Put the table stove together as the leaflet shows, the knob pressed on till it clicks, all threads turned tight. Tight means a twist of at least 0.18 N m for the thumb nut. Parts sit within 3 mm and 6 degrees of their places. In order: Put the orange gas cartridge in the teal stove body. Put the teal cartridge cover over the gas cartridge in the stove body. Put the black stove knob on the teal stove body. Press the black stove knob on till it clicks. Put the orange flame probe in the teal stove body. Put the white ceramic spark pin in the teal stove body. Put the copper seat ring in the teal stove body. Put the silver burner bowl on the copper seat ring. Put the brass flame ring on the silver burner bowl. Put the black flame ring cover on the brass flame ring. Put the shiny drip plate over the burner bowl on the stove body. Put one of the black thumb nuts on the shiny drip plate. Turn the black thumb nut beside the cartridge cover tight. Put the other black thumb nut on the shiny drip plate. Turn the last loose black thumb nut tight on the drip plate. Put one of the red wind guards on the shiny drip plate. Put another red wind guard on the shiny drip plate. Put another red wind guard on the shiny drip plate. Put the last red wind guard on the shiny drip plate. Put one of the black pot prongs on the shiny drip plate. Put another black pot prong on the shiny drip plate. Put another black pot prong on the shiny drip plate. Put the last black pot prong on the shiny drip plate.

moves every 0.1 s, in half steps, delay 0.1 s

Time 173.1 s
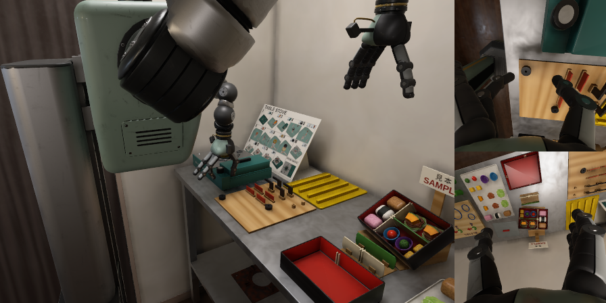C521 R586528418500600500467500594126t500425645i523574647m500574647r477574647e543447353 L495627509493600498589507544058t500545645i523398629m500469647r477397629e448515544

L504546476t500491500m500506500
L501526488t500490500e525506497
Lt500489500
L499498498t500496500
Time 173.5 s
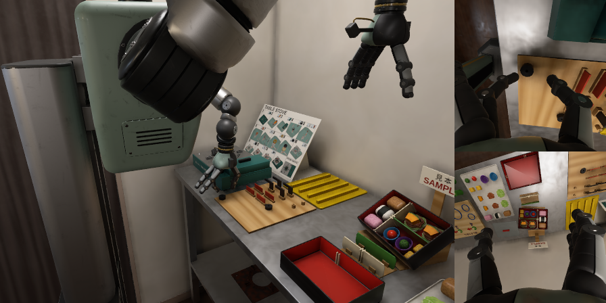C521 R585527418501600500467501594126t500425645i523574647m500574647r477574647e543447352 L496634506493600497589507545045t500536645i523398629m500474647r477397629e454517543

Lt500491498i500502502m500515496r500501501
Lt500498500i500499500m500500499r500500499
Lt500495500m500498500
hold
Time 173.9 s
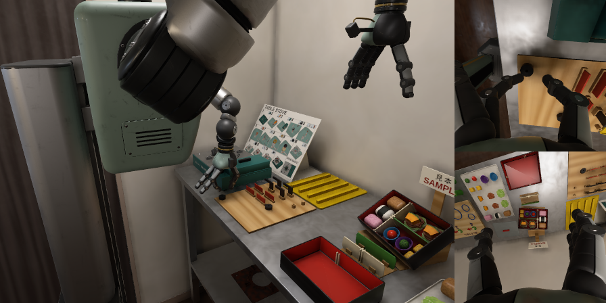C521 R586527418501600500467500594126t500425645i523574647m500574647r477574647e543447353 L496634506494600497589507545032t500530645i523397629m500480645r477399630e454517544

L500500500r500496496
Lr500496496
Lr500496496
Lr500496496
Lr500496496
L496500495r500496496
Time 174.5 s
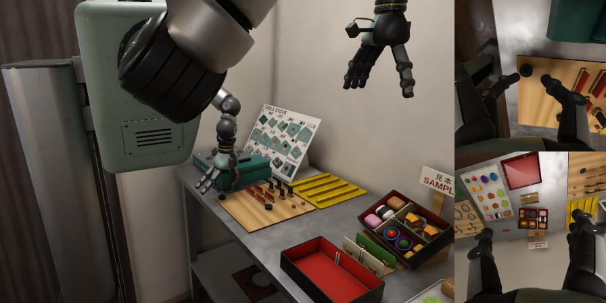C521 R586527418500600500467500594126t500425645i523574647m500574647r477574647e543447353 L496634506494600497589507545034t500527645i523398630m500475646r477401632e454517543

L490514492498504501500e497516499
L483528488e497526497
L486532489
L493528494499502498500r500496496
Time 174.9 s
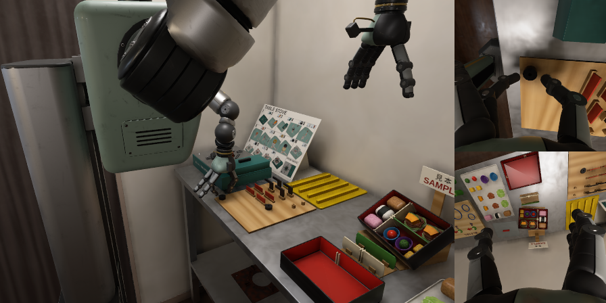C521 R585527418501600500467500594126t500425645i523574647m500574647r477574647e543447352 L494639504493600496590508543034t500527645i523398630m500475646r477401632e453521543

L498516496
hold
L499498498r500496496
hold
Lt500498500m500501500
